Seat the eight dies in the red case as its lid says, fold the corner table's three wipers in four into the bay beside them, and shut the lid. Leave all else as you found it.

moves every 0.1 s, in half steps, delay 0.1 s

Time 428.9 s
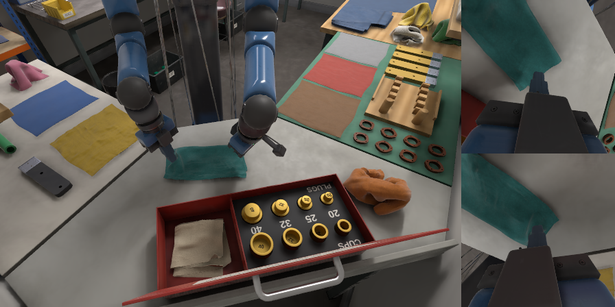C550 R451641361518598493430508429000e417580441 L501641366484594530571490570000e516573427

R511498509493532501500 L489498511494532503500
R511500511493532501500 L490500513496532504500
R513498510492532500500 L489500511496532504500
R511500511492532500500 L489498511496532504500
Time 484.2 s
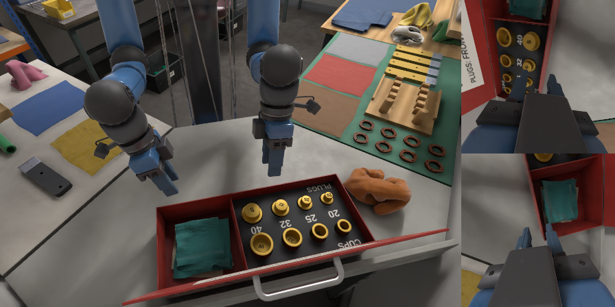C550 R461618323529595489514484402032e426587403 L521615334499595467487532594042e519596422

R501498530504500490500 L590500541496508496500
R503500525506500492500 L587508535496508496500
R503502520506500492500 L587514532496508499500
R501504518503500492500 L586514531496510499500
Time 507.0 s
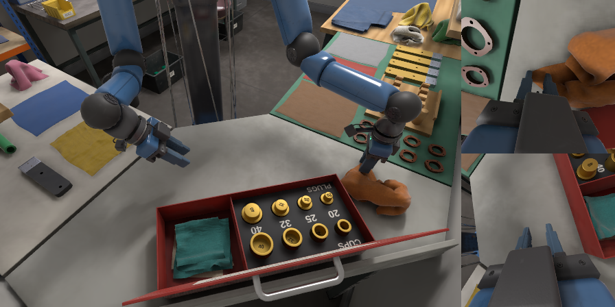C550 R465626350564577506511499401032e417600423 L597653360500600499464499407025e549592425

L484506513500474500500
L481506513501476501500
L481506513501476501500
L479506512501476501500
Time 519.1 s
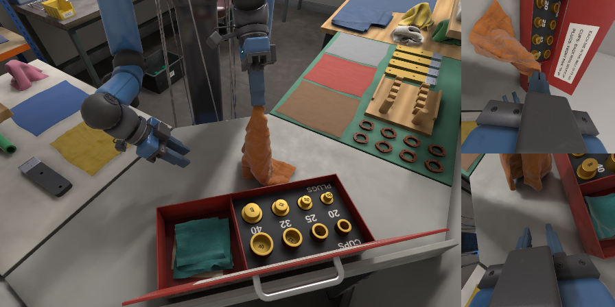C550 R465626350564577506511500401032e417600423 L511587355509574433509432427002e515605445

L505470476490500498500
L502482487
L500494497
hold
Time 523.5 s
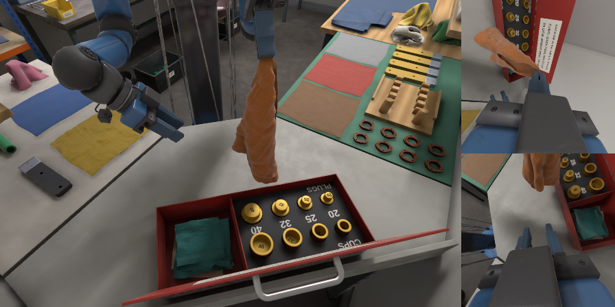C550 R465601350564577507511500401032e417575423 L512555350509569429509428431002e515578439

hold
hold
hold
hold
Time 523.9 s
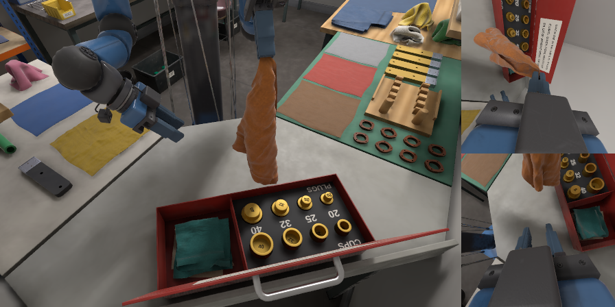C550 R465601350564577507511500401032e417575423 L512555350509569429509428431002e515578439

hold
hold
hold
hold
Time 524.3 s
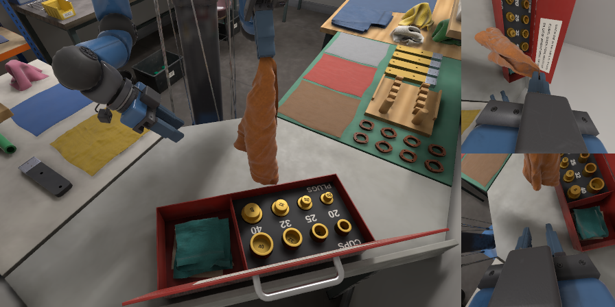C550 R465601350564577507511500401032e417575423 L512555350509569429509428431002e515578439

hold
hold
hold
hold
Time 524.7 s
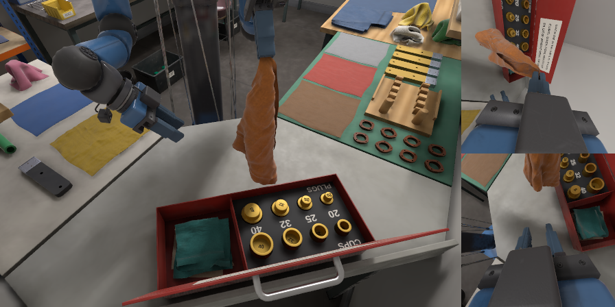C550 R465601350564577507511500401032e417575423 L512555350509569429509428431002e515578439

hold
hold
hold
R504496504500504497490
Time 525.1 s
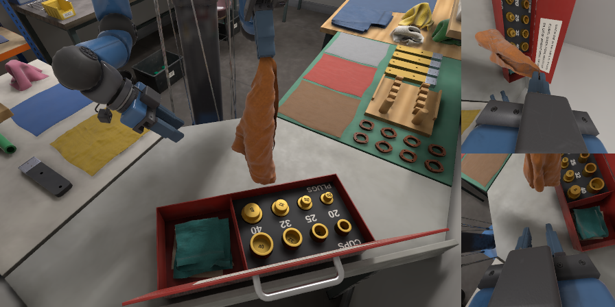C550 R465601350564577507511500401032e417575423 L512555350509569429509428431002e515578439

R508490509500508494500
R513484516499516490500
R517480520497522486500
R520476523496526482500
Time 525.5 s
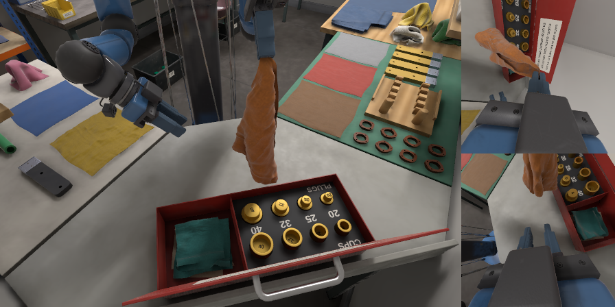C550 R467599352568573500502499400022e416577427 L512555350509569429509428431002e515578439

R522472523496530479500
R524470524496532479500
R522470526496532479500
R524470524496530479500
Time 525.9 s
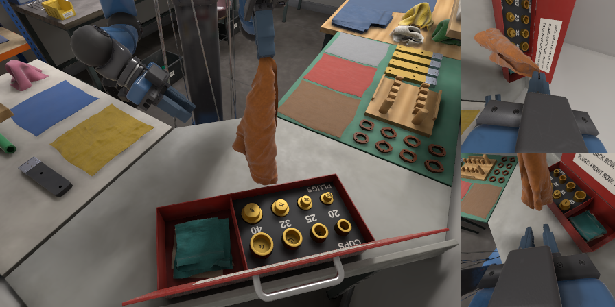C550 R472593357576562481478497402022e414580441 L512555350509569429509428431002e515578439

R524470521496530479500
R525474517495530480500
R527476513492530483500
R528476509489530483500
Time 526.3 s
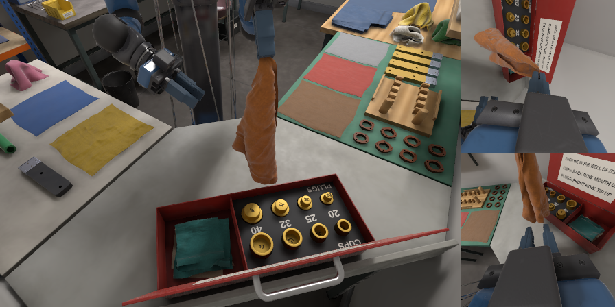C550 R478587361578549461456498410022e412582456 L512555350509569429509428431002e515578439

R530476505487528484500
R531478500489528486500
R534480498487528487500
R534482498485528487500
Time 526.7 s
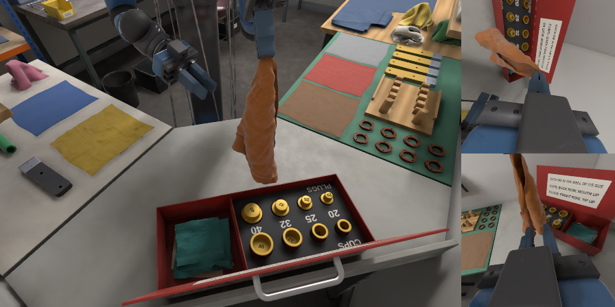C550 R484582362572536440437497423022e408581465 L512555350509569429509428431002e515578439

R533480496486526486500
R531480498487526487500
R530480499487524490500
R528482500487524490500
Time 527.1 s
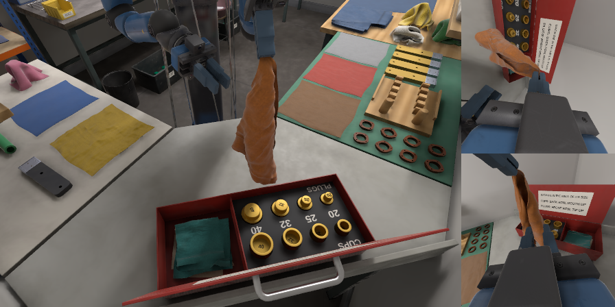C550 R492578361561523424422496437022e405581465 L512555350509569429509428431002e515578439

R527482499489524489500
R528480498489524489500
R525480497489524489500
R521482499489522489500
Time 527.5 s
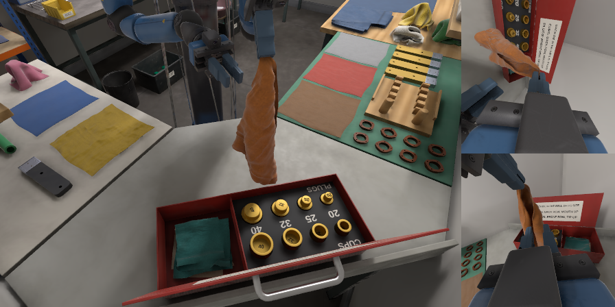C550 R498574361547511413412498452022e407582461 L512555350509569429509428431002e515578439

R517486500492516491500
R511490500494510494500
R503496500
hold
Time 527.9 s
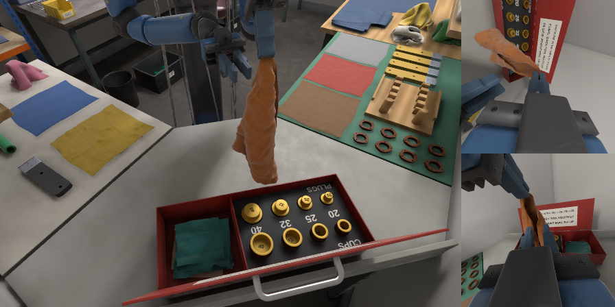C550 R502571361538504408408500462022e412582457 L512555350509569429509428431002e515578439

hold
hold
hold
R503498494499504501500
R504494487499508501500
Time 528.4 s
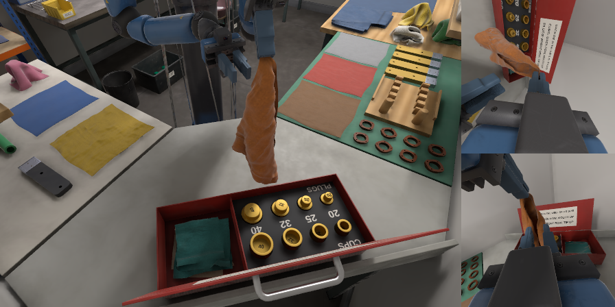C550 R501571361538504408408500462022e412582457 L512555350509569429509428431002e515578439

R506494483500510500500
R507494482500512500500
R509494480500512500500
R509494477500510500500
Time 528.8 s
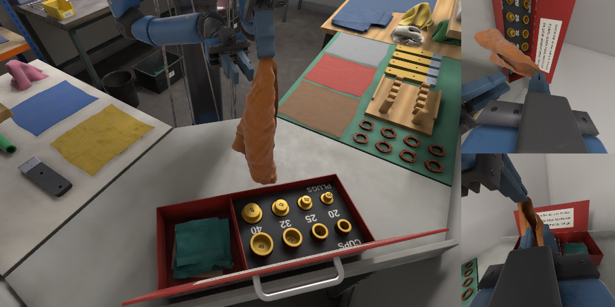C550 R503570358531503405405500469022e417582454 L512555350509569429509428431002e515578439

R507496476
R505498476
R505500476
R507500476
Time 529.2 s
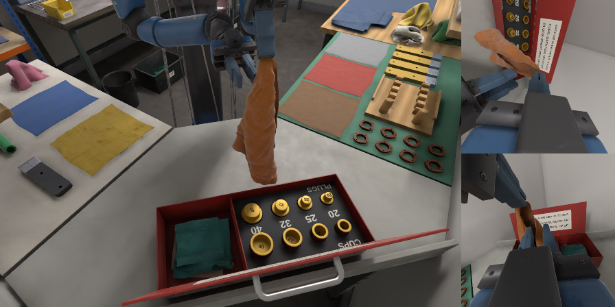C550 R504570352527503404404500473022e422581451 L512555350509569429509428431002e515578439

R507500476
R507500476
R507500476
R506500477500502500490
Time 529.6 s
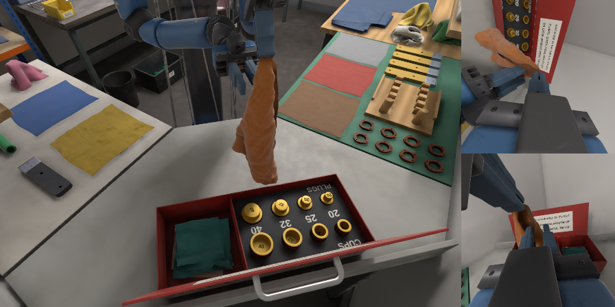C550 R506570347527503404404500473022e425580448 L512555350509569429509428431002e515578439

R504504484
R501510493
R500510497
R499512501
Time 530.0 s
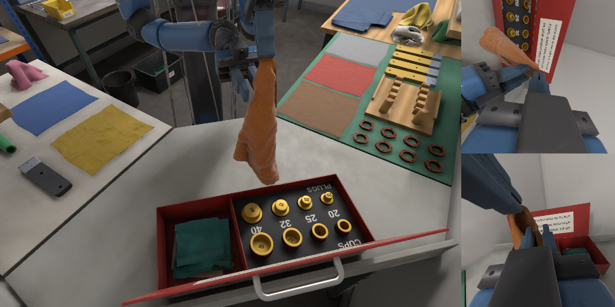C550 R507571343526503404403500474014e427580446 L512555350509569429509428431002e515578439

R499512501500498500500
R499512501
R499514501
R497516503
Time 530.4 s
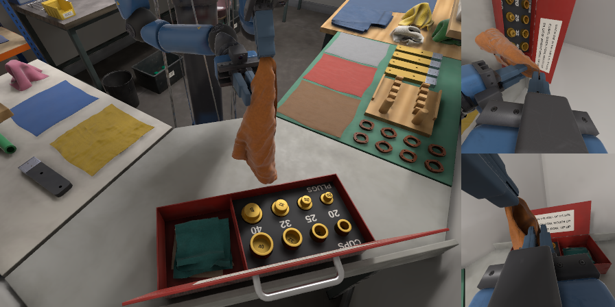C550 R507574343527503404404500473012e426580446 L512555350509569429509428431002e515578439

R497516503500498500500
R497516503500496500500
R497516503
R497514503500498500500
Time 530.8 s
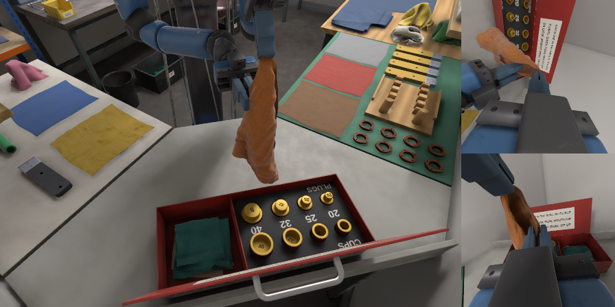C550 R506577344528503404404500472012e425580447 L512555350509569429509428431002e515578439

R497514503500496500500
R496516501500496500500
R496518501500496500500
R496516504
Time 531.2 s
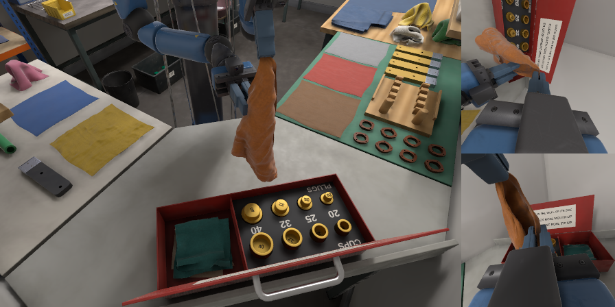C550 R505581344531503405405500469012e424581448 L512555350509569429509428431002e515578439

R496516504500498500500
R497514503500496500500
R499508501
hold
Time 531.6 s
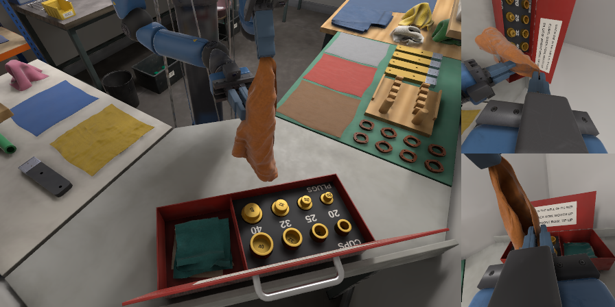C550 R505584345533503406406500467012e422581449 L512555350509569429509428431002e515578439

hold
hold
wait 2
R499508501
R499516501
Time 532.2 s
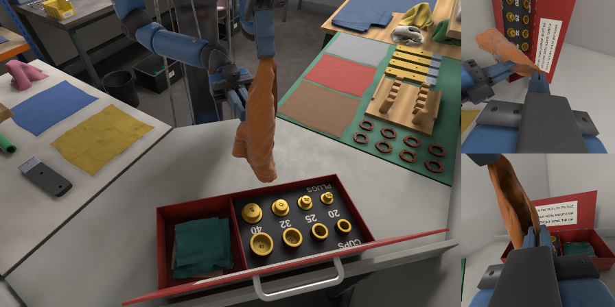C550 R504585345533503406406500467012e422581449 L512555350509569429509428431002e515578439

R499520504500498500500
R499520504
R497522503501498499500
R497522503500498500500
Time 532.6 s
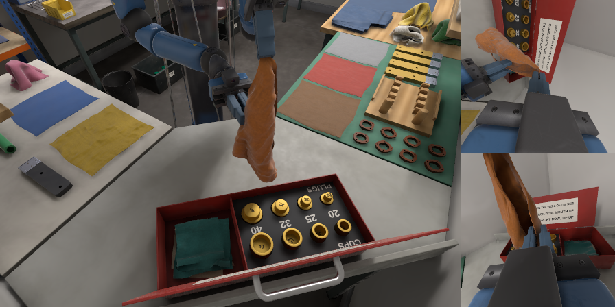C550 R504589345534503406406500466012e421581450 L512555350509569429509428431002e515578439

R497520503500498500500
R497522503
R497522503500498500500
R499520501
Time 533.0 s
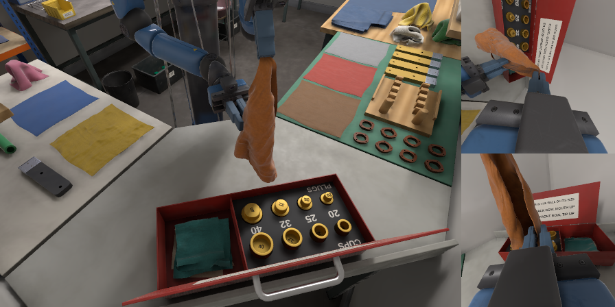C550 R504594346535503407406500465012e421581450 L512555350509569429509428431002e515578439

R499520501500498500500
R497520503500498500500
R497522503
R497522503500498500500
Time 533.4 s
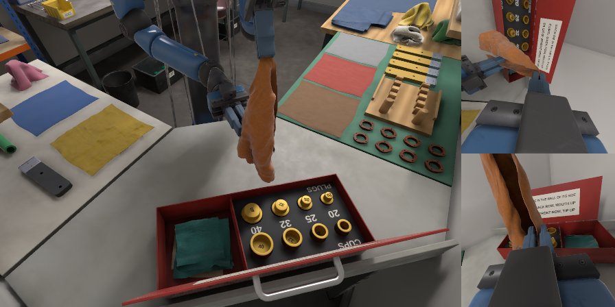C550 R503598346537503407407500463012e420581450 L512555350509569429509428431002e515578439

R497520503
R499518504500498500500
R500510503
R500502500
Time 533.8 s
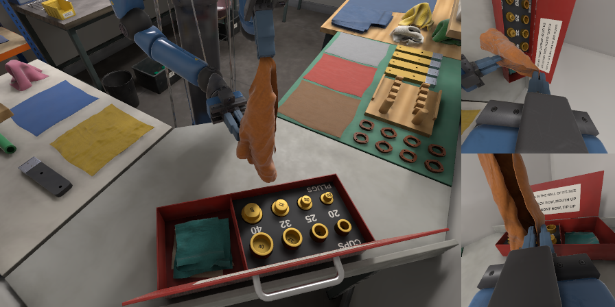C550 R503603347538503408408500462012e420581450 L512555350509569429509428431002e515578439

hold
hold
hold
hold
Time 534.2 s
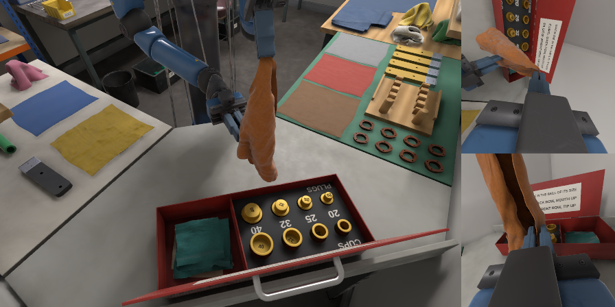C550 R503603347538503408408500462012e420581450 L512555350509569429509428431002e515578439

hold
hold
hold
hold
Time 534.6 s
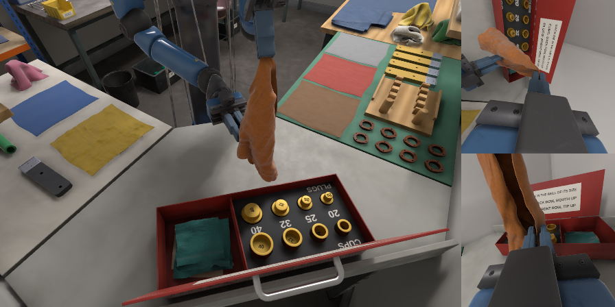C550 R503603347538503408408500462012e420581450 L512555350509569429509428431002e515578439

hold
hold
hold
R500506503
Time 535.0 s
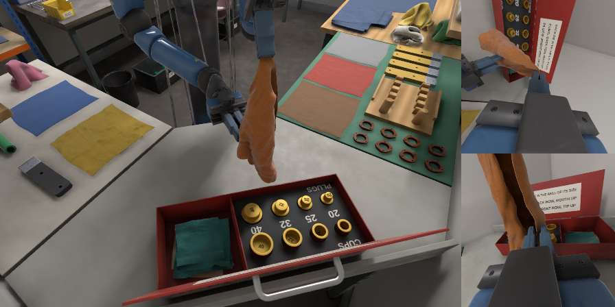C550 R503603347538503408408500462012e420581450 L512555350509569429509428431002e515578439

R500512503
R500514503
R499512504
R500514506
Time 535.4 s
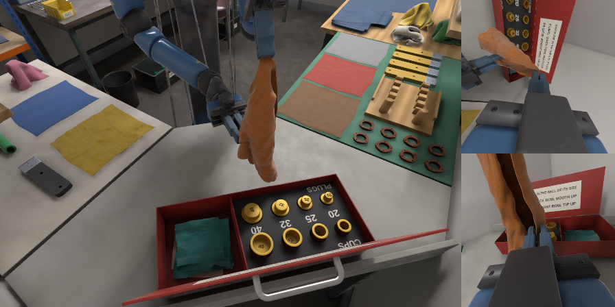C550 R502606347538503408408500462012e421581450 L512555350509569429509428431002e515578439

R500516506
R499514504
R499514504
R499514504
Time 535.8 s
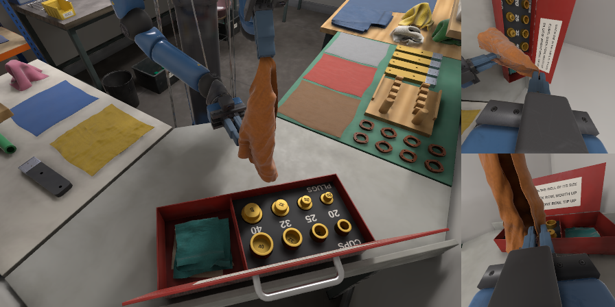C550 R502609348538503408408500462012e421581450 L512555350509569429509428431002e515578439

R500512503
R500514503
R499512504
R500506503
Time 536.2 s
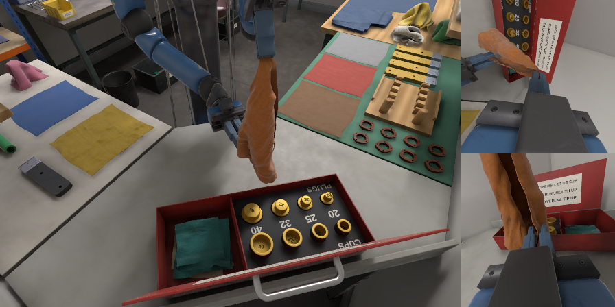C550 R502612349538503408408500462012e421581450 L512555350509569429509428431002e515578439

hold
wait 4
R499500501500500500494
R499500501500500500494
R500500500500500500494
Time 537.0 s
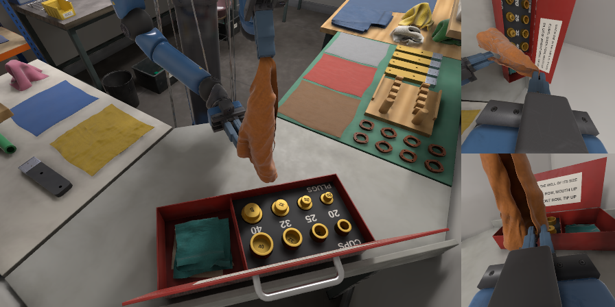C550 R502613349538503408408500462012e421581450 L512555350509569429509428431002e515578439

hold
hold
R500500500500500500495
hold
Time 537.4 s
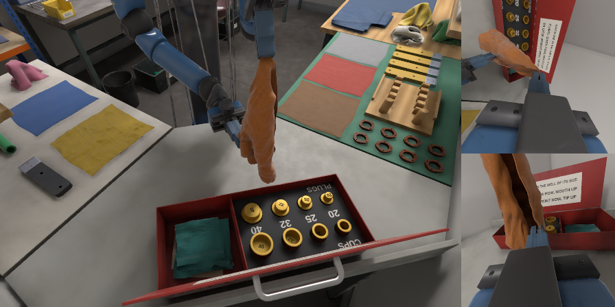C550 R502613349538503408408500462003e422581449 L512555350509569429509428431002e515578439

hold
hold
hold
hold
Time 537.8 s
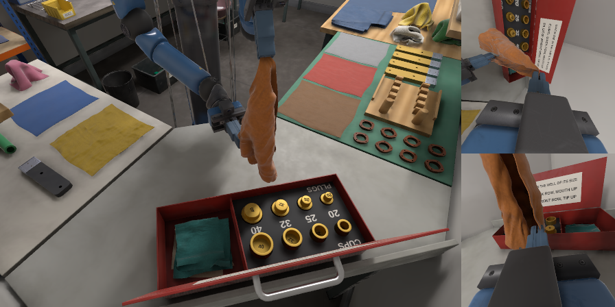C550 R502613349538503408408500462002e422581449 L512555350509569429509428431002e515578439

hold
hold
hold
R494498500501498504500 L500502500
R487496498504496510500 L500506500499500501500
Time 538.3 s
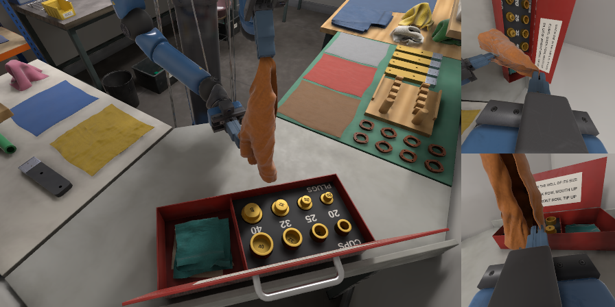C550 R502613349538504408408500462002e422581449 L512555350509569429509428431002e515578439

R482494498507494513500 L499508501500502503500
R480492500505494514500 L499506501
R479494498505494514500 L499506501501502501500
R479492498505492514500 L500506500
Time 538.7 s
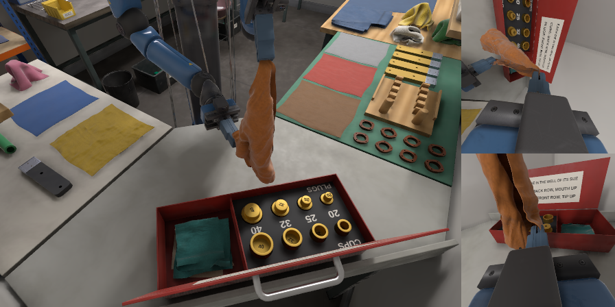C550 R498612349541512410410492458002e417582452 L511557350508570429509428431002e515578440

R479492498507492516500 L500506500500500503500
R479492498505494517500 L500508500501500504500
R479492498505494517500 L500508500
R479492498505492514500 L500506500501502501500
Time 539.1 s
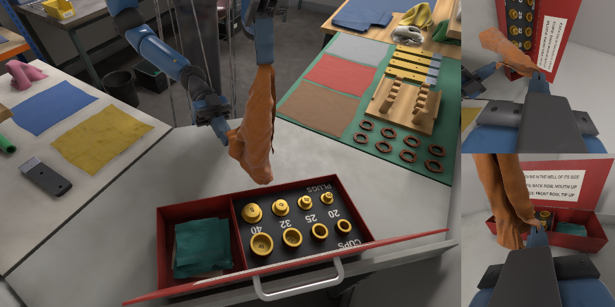C550 R493610349544521413413485452002e413582456 L511558350506571430510429430002e516579441

R479492498505492514500 L499506501
R479492498505492517500 L499506501500502503500
R479492498505492517500 L499506501
R479494498507492516500 L500508500500500503500
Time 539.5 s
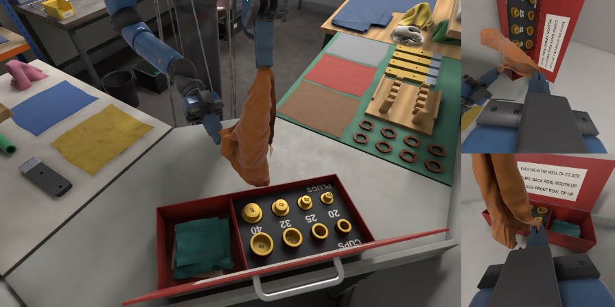C550 R489608348546530417419477447002e411582458 L511560350504571430511430429002e516579442

R479494498507492516500 L500508500
R480494500507492516500 L500506500501502501500
R480492500505492514500 L499506499501502501500
R479492498504492516500 L499506499500500503500
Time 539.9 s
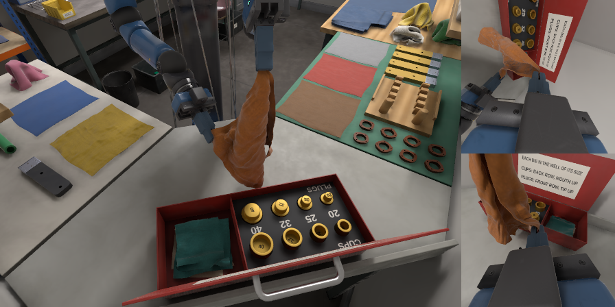C550 R484607348547540421425472440002e410582459 L511562350502572431511431429002e516579443

R479492498505492517500 L500508500500500503500
R479490498504492516500 L501508501
R482488498504492516500 L499508501501502501500
R480486497503492517500 L499510501503502503500
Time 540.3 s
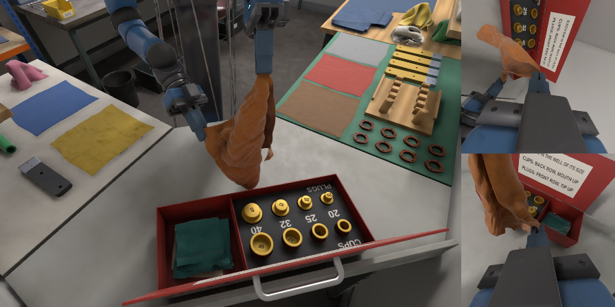C550 R479605348547548426432465435002e410582459 L511564350501572431512431428002e517579444

R476480495501488518500 L500512500
R473476493501484524500 L500512500500500503500
R475470491498484527500 L499512501500502503500
R475466488497482525500 L497512500500502503500
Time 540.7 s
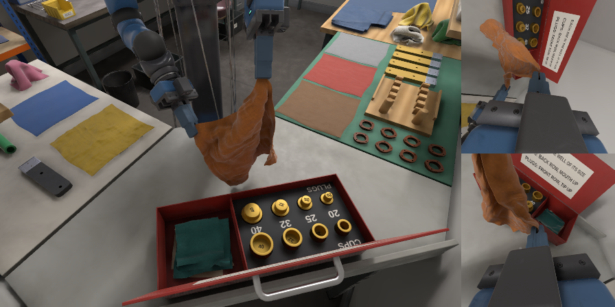C550 R474600346545556431446456428002e412582458 L511566350499573432513432427002e517580446

R475464488495480527500 L499512499
R475464488495482527500 L500512500500500503500
R476464490495482527500 L500512500501502504500
R475462488495480527500 L500512500
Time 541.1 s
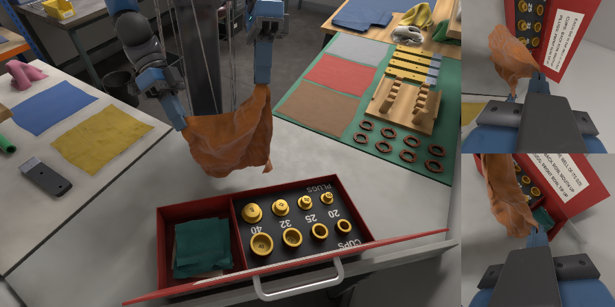C550 R468593344543563435466445424002e414582452 L511569350497573432514433427002e518580448

R475464488495480527500 L500510500501500501500
R475464488495482527500 L499510501501500501500
R475464488495482527500 L499512501500502503500
R475462488495482524500 L500512500500502503500
